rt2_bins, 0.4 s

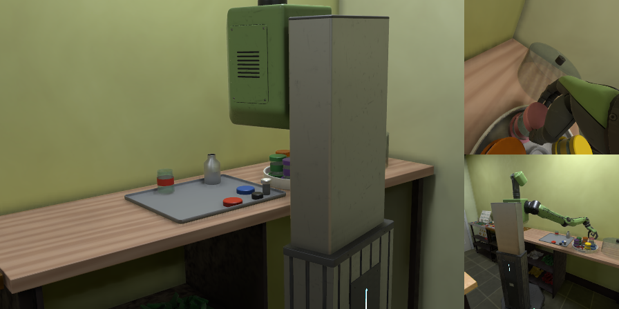R 432 -717 118, 0 0 -100, -33 -94 0, 53, tips 15 11 124, 24 79 126, 7 79 126, -10 42 56. Base. Camera -630 952 496, 63 -75 -21, -77 -64 -3

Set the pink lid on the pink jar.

0 128 128 127 128 129 128 154 128 128 128 128 128 128 128 128 128 128 128 128 128 128 128
